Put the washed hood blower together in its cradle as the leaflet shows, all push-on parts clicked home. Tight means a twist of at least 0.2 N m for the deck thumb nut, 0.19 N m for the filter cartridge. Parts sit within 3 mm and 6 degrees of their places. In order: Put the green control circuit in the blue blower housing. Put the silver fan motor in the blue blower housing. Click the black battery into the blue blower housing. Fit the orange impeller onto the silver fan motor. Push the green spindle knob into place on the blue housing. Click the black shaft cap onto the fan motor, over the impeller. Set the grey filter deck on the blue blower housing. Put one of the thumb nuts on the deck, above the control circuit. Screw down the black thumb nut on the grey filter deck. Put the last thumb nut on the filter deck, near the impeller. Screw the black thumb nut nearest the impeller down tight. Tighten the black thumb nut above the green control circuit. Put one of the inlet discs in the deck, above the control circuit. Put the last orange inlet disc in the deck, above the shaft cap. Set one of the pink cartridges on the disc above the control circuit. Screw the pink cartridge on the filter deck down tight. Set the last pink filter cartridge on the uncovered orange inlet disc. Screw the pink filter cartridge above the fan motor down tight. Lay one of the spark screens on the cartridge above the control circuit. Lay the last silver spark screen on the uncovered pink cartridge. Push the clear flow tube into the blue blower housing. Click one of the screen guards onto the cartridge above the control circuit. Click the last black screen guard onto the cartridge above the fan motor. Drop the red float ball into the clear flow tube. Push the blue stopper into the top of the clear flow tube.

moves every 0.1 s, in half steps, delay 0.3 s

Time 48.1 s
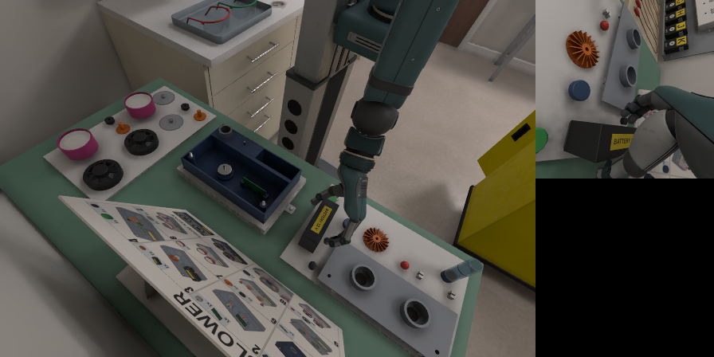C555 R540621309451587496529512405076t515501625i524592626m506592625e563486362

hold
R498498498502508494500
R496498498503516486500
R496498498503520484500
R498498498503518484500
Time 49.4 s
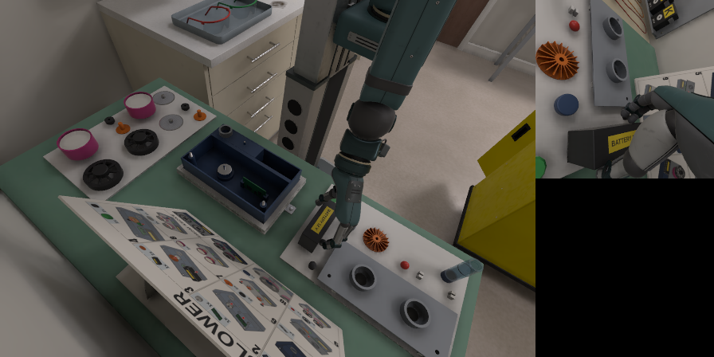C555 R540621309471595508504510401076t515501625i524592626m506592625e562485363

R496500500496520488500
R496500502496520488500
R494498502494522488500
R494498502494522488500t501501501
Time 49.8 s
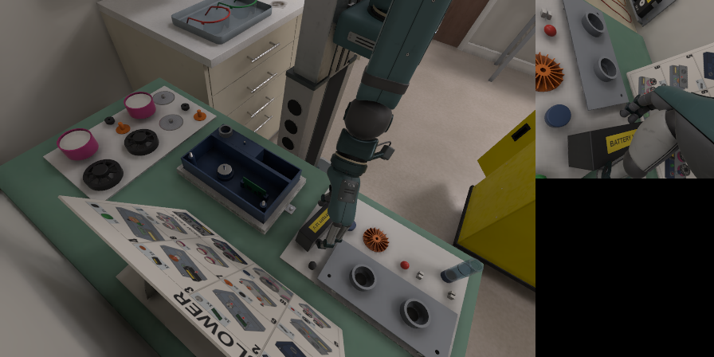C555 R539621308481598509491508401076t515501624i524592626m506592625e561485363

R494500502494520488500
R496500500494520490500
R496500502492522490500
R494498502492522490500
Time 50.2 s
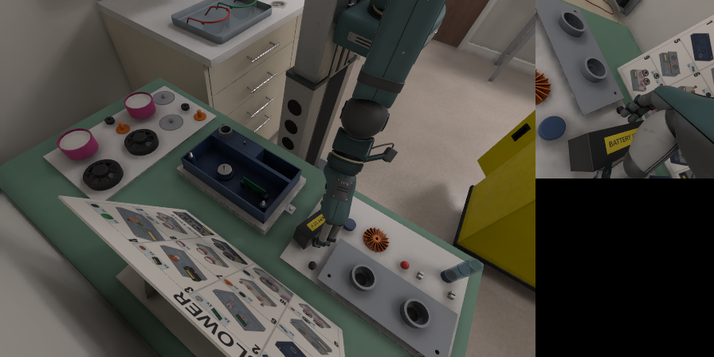C555 R539620308491599508476506403076t515501624i524592626m506592625e560485364

R494498502492520490500
R496500500492520490500
R498500502494512494500
hold
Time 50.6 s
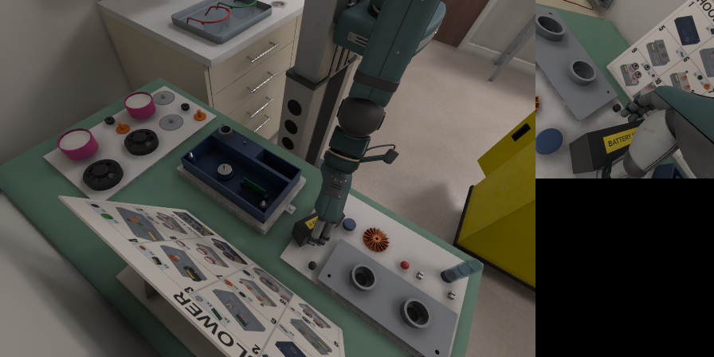C555 R539620308500600504461503408076t515501624i524592626m506593625e559485364

hold
R498500500
R498500500500502498500
R496500502496510494500
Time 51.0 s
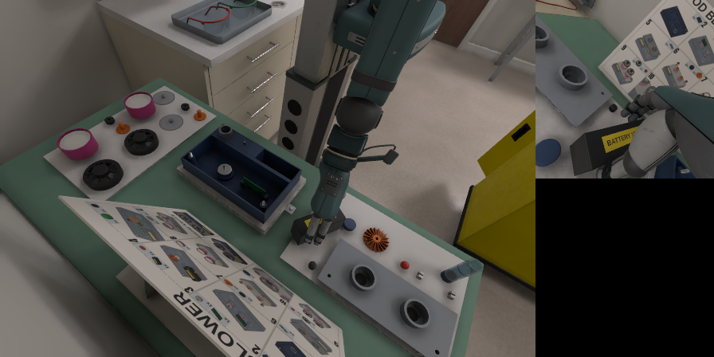C555 R538620308505600499453502412076t515501625i524592626m506593625e559485364

R494500502490518492500
R494500504488522490500m500499501
R494500504488522490500
R494500504488520490500
R496500504488520490500
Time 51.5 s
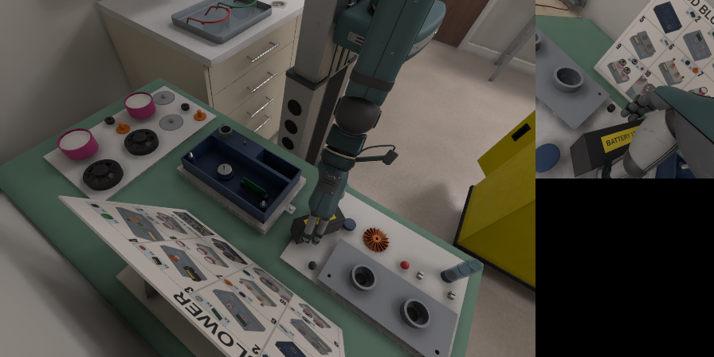C555 R538620308508600496447501415076t515501625i524592626m506593625e558485364

R496500504486520489500
R496500504484520489500m499499500
R496500504484520489500m499499499
R496500504484520489500
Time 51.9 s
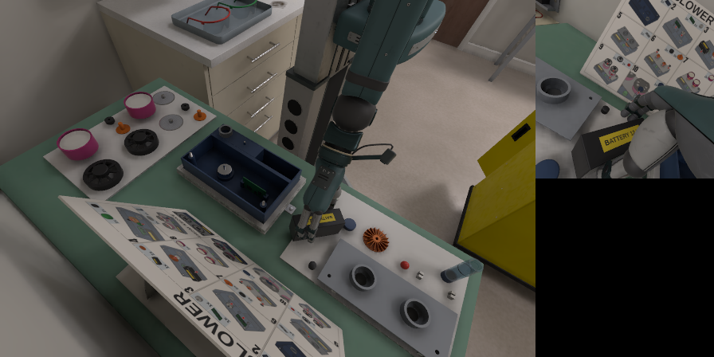C555 R537620309516597484433498426076t515501625i524592626m507593626e556486364

R496500506482520489500t500500499m500499499
R496500506478522489500
R498502506478522489500
R498502506476520489500
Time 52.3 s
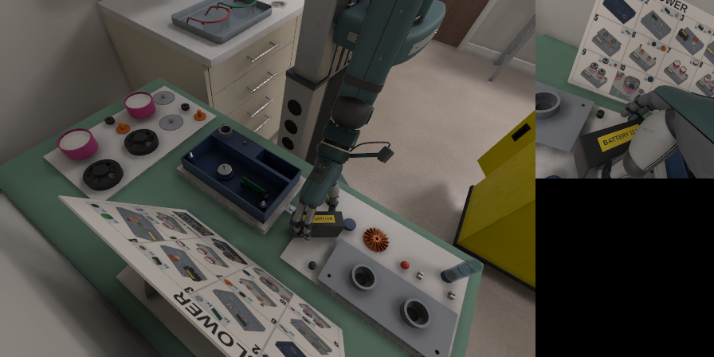C555 R537620309520593469422496437076t515501625i524592626m506592625e555488363

R498502506472520489500t500500501
R498504506472518489500
R498502504482512493500
R498500502496504498500
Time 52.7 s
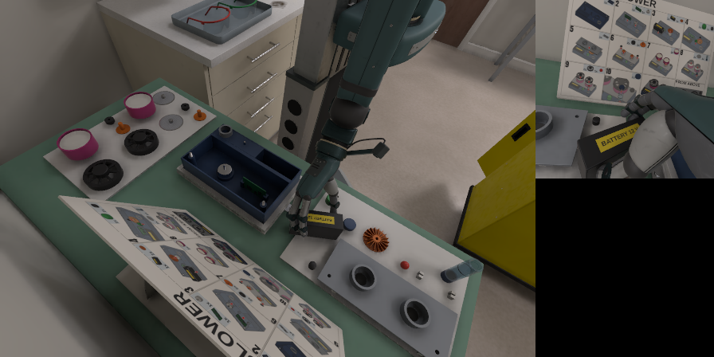C555 R536620309521586453414493449076t515501624i524592626m506592625e554491362

R500500500510494504500
R500498496518488509500
R500496494520484511500
R502494496522484511500
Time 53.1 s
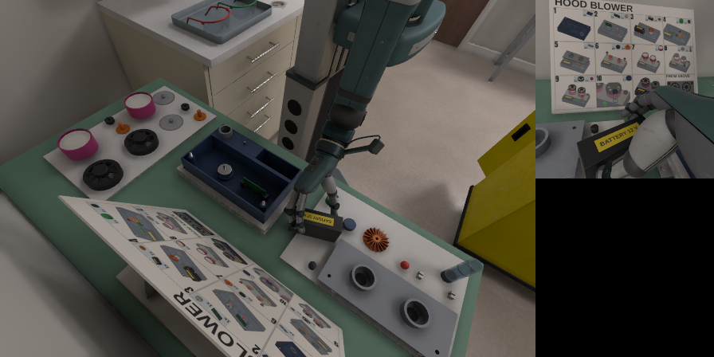C555 R536620309521578441410492458076t515501625i524592626m507592625e552495360

R502490498518486507500m500501501
R500482498514488507500
R500476498516486509500
R500472498518484509500
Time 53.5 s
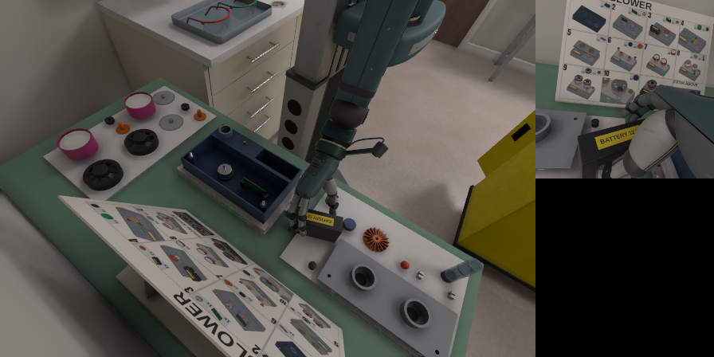C555 R536619309520588457416493446076t515501625i524592626m506592625e554489363

R500468496516482511500
R502470496514482511500
R502482498510488506500
hold
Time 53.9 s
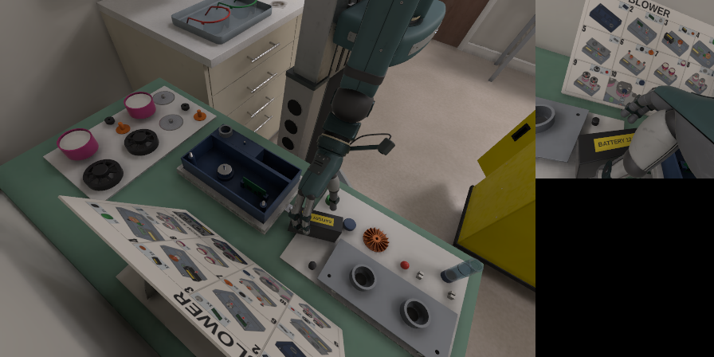C555 R536614309519593469423494437076t515501625i524592626m506593626e557482367

hold
hold
R498486494502494504500t500511500i500489500m500489500
R496474488506488508500
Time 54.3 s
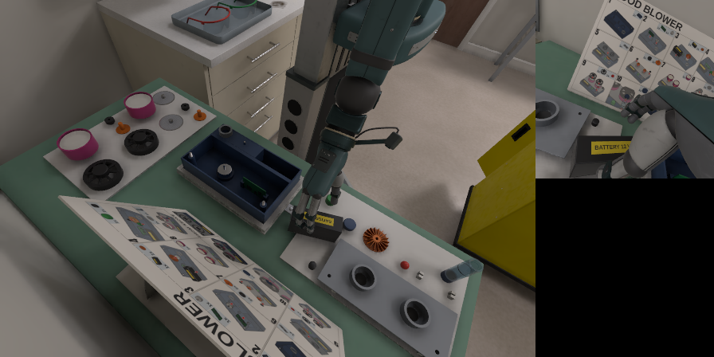C555 R536611309517596476428495431076t515501625i524592626m506593626e558480369

R497476482512482510500t500510500i500490500m500489500
R497486478516476513500t500502499m500495499
R497492476515474515500t500502500i500497500m500496500
R497496474515472515500t500503500
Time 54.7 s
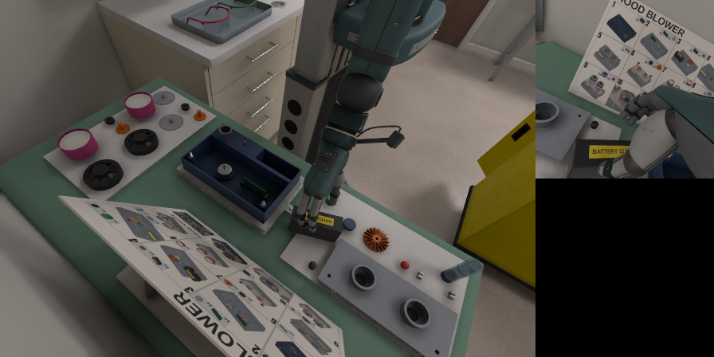C555 R535608307514597480432494427058t515510625i524583626m506584626e559477371

R497498476513474515500t500502500m500498499
R497500480512478512500t501507500i500496500m500496499
R497500486510484508500t500501500i500499500m500500499
R498500492506488506500
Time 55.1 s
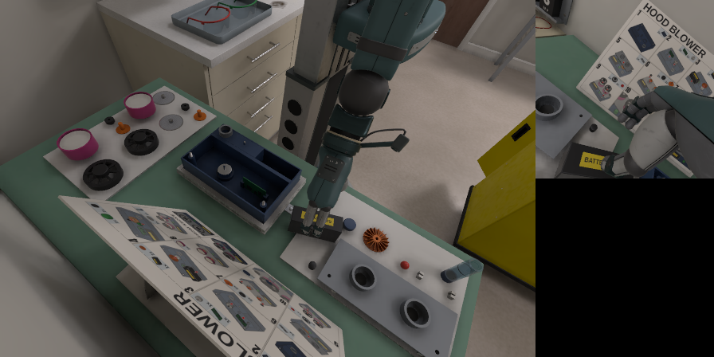C555 R534606303506600494449497414051t515513625i524579626m506579626e560478370

R500500496
Rt500499500
hold
Rm500500501
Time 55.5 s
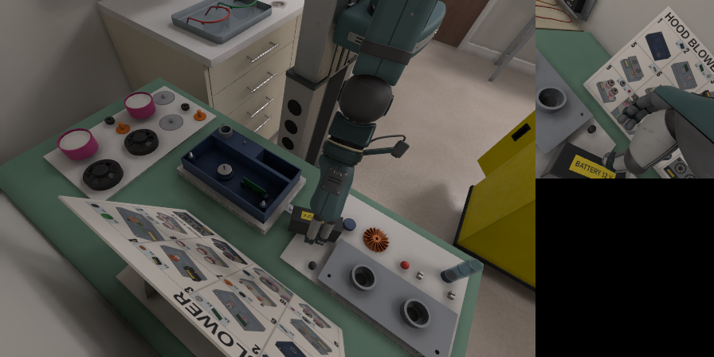C555 R534607300500600500459500409048t515515624i524578626m506578625e561478369

B499500501
B490500509
B475499524
R498498504 B461499537
R498498504 B455498542
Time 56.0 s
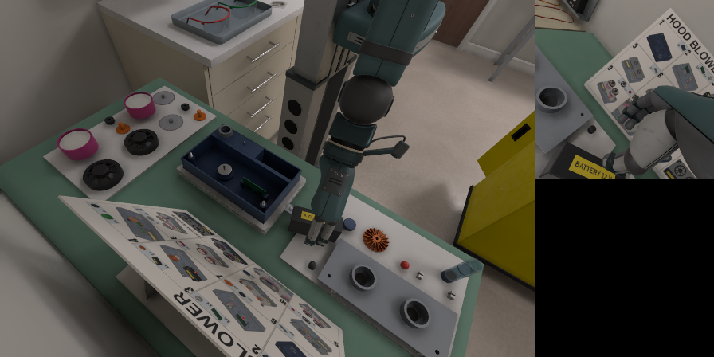C555 R534607300500600500459500409049t515515624i524578626m506579626e561478369

B458498540
B469499529
R502500498502500500500 B485500513
R500500498
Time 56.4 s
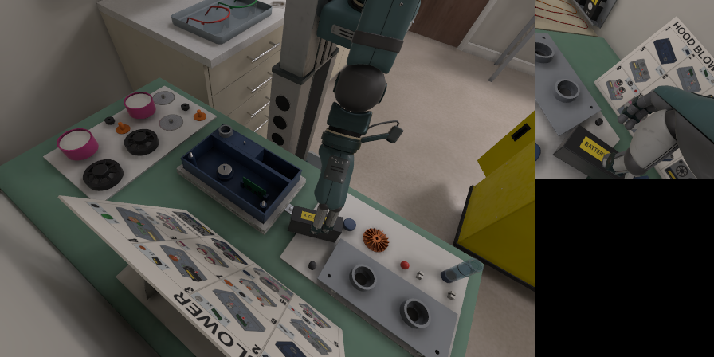C555 R536606307500600499469499405049t515515624i524578626m506579626e556478377

hold
hold
hold
hold
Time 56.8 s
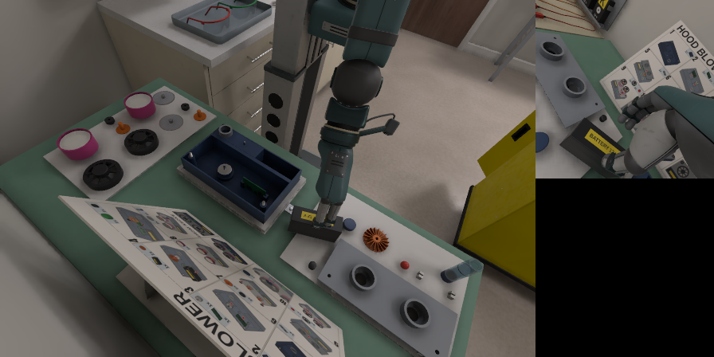C555 R537607309500600500473500404049t515515624i524578626m506579626e553478382

hold
hold
hold
R498512500500496502500
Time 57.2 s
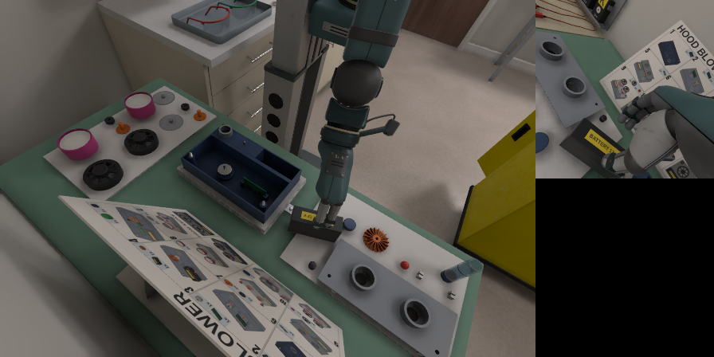C555 R536607309500600500473500404049t515515624i524578626m506579626e553478381

R498526500500494504500
R498536502500496504500
R498540502
R500536500
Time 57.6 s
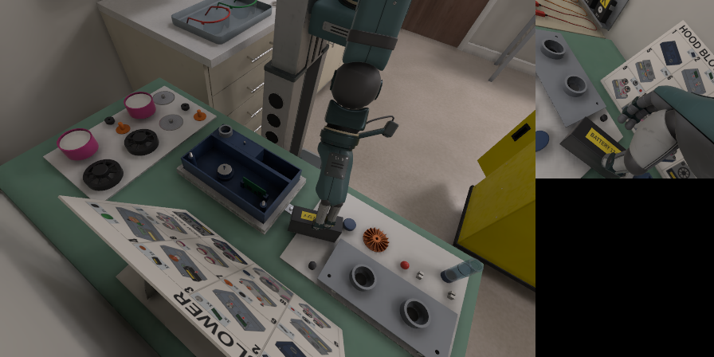C555 R536609309498600500475500403049t515515624i524578626m506579626e552480380

R500530500
R500522500
R500516500
hold
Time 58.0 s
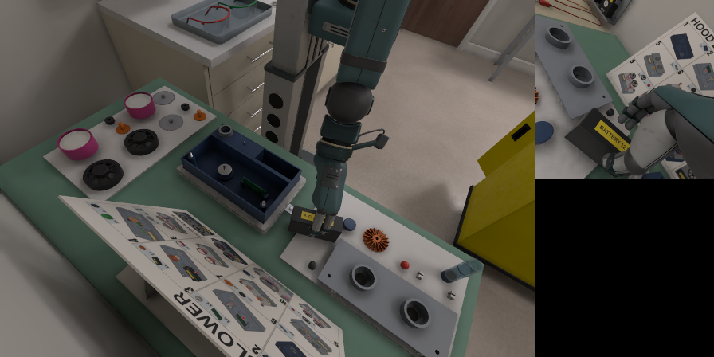C555 R536617309498600500476500403049t515515624i524578626m506579626e551485376

hold
hold
Rt500505500i500494500m500494500
hold
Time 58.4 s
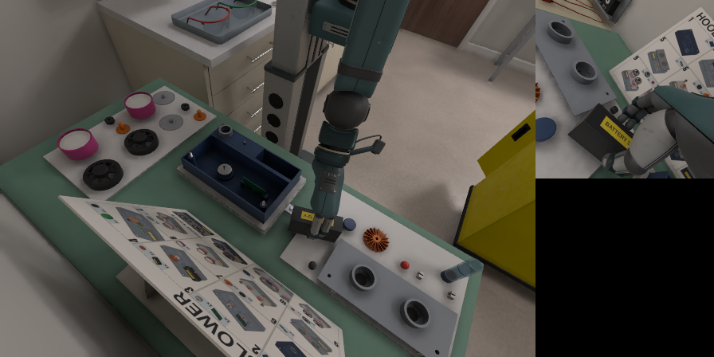C555 R536619309498600500476500403049t515515624i524578626m506579626e551487375

Rt500505500i500494500m500494500
Rt500504500i500494500m500494500
Rt500504500i500494500m500494500
Rt500504500i500499500m500499500
Rt500505499i500496499m500497499
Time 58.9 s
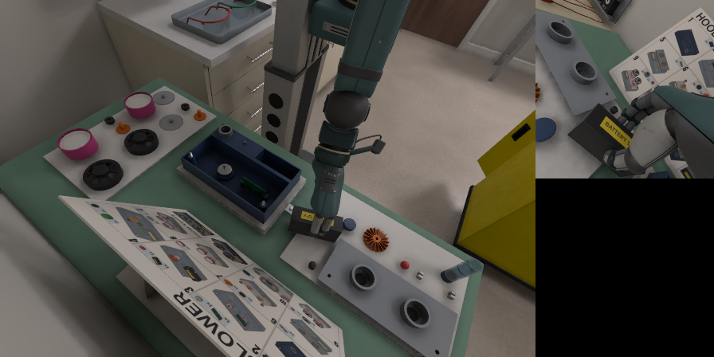C555 R536619309498600500476500403038t515519625i524572626m506573626e551487375

Rt501515497i499492498m500493497
Rt502524493i499486496m499487495
Rt502526493i498486496m499487495
Rt502526492i498485496m499486495
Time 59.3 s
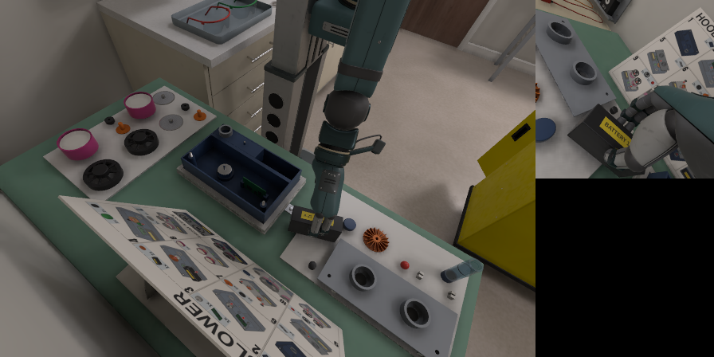C555 R536619309498600500476500403035t515521625i524571626m506571626e551487375

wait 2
R500482502
R498460504
R492436510500502500500
R485420523500504500500
R470428549500508500500
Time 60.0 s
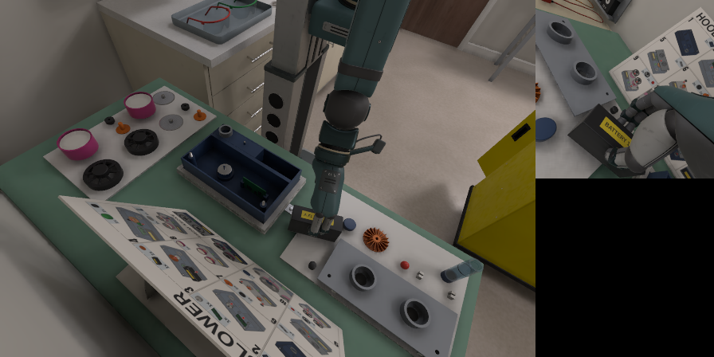C555 R536618309498600500476500403032t515522624i524569625m506570625e551486375

R457448572502514500500
R447470586502518500500
R443488592502520500500
R440498594502522500500
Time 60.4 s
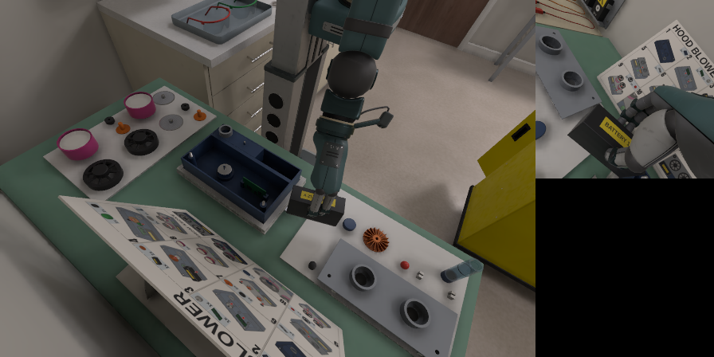C555 R531603317498600500471500404032t515522624i524569625m506570625e551472389

R440500594500522500500
R445498586500520500500
R453498574502518500500
R464500555502514500500
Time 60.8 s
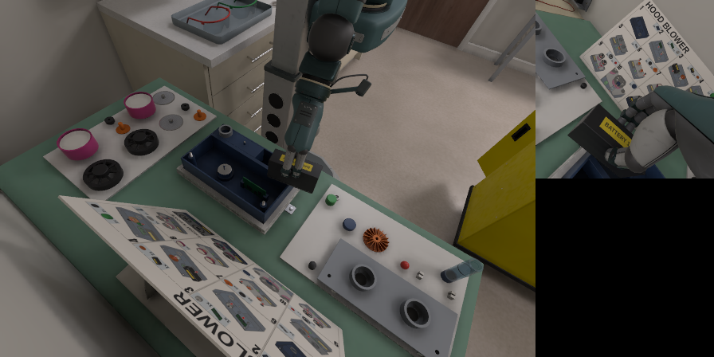C555 R520600336498600501457500410032t515522624i523569625m506570625e546467398

R473500539502510500500
R483498521
hold
hold
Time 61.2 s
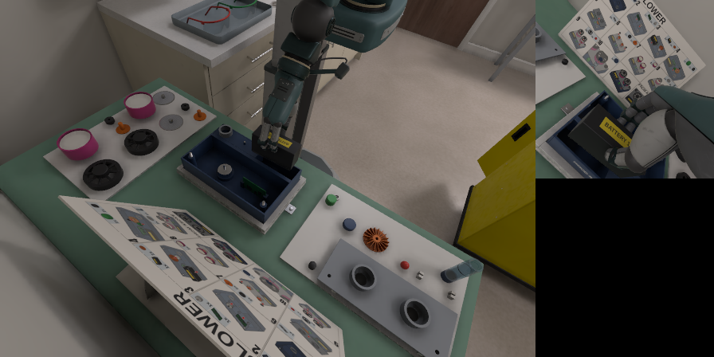C555 R512600350498600501446500416032t515522624i523569625m506569625e543465403

hold
hold
B501500499
B509500494
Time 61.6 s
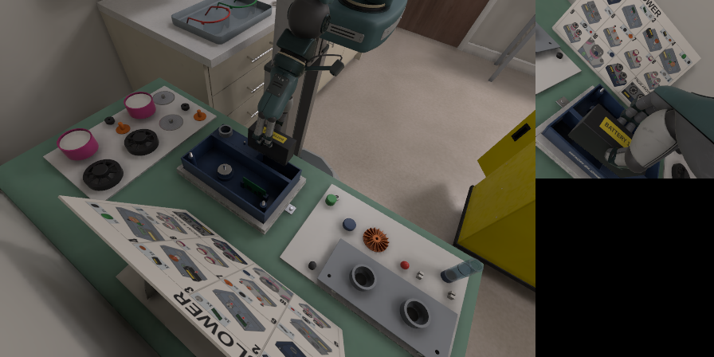C555 R510600352498600502445501416032t515522624i523569625m506569625e542465403

B520500487
B527500482
B523500484
hold
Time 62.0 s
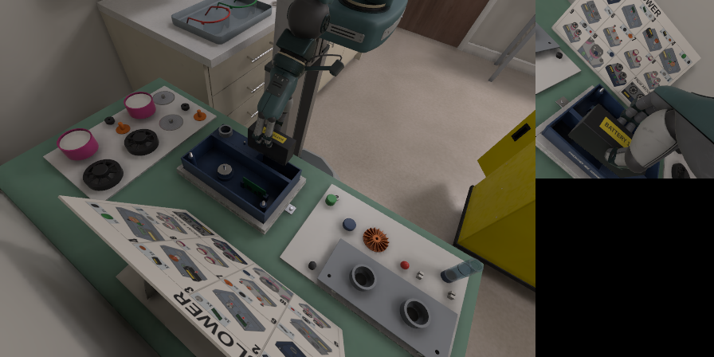C555 R510600352498600502445501417032t515522624i523569625m506569625e543465403

hold
hold
hold
hold
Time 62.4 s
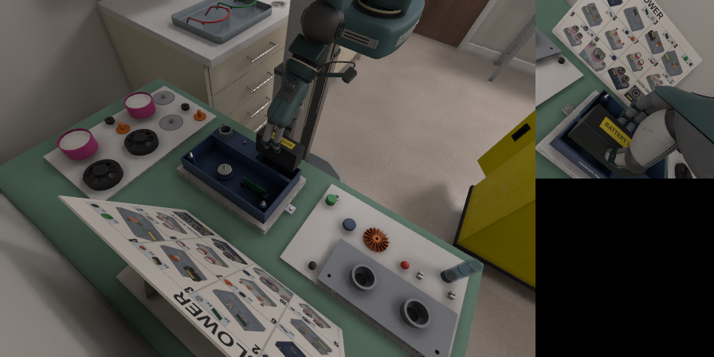C555 R514600349498600502441501419032t515522624i523569625m506569625e548465399

hold
hold
hold
R506504496
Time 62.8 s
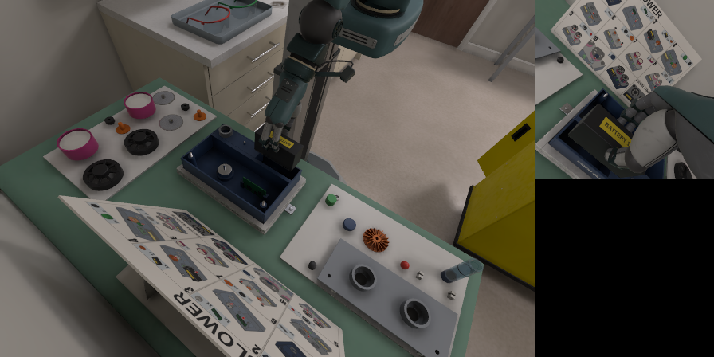C555 R514600349498600502442501419032t515522624i523569625m506569625e548465398

R508512494498502498500
R506514494
R502512498
hold
